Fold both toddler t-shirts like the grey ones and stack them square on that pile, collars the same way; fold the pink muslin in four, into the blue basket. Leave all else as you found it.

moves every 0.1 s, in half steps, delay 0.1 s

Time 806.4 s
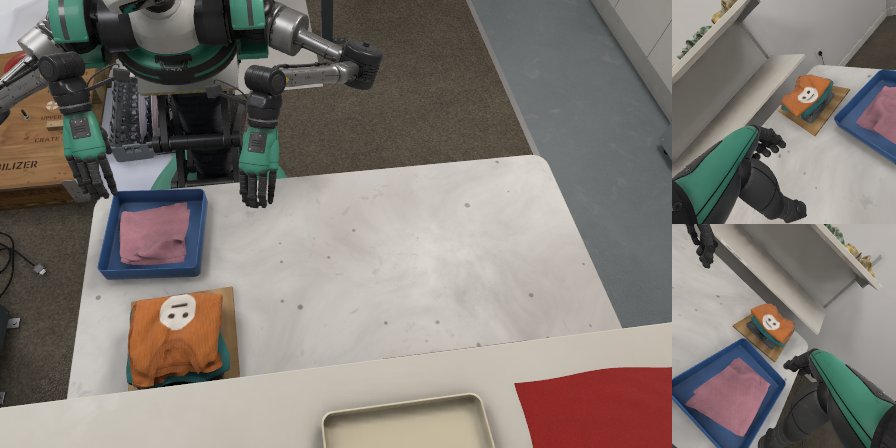C558 R385719414500600500527500404096t515488623i520601626m504606625r487606622l472604603e303713453 L464719407500600500516499599080t515501624i521406625m504405626r487406622l473408608e518707489

hold
hold
hold
hold
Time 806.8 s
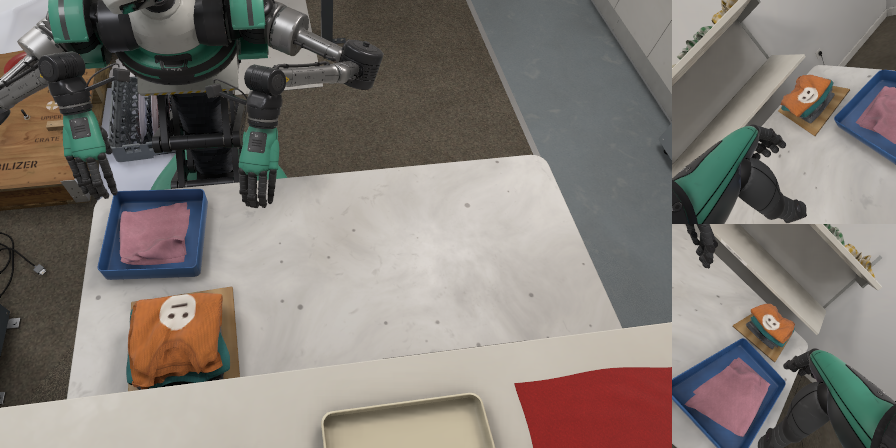C558 R385719414500600500527500404096t515488623i520601626m504606625r487606622l472604603e303713453 L464718407500600500516500599080t515501624i521406625m504405626r487406622l473408608e518707489

hold
hold
hold
hold
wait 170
done
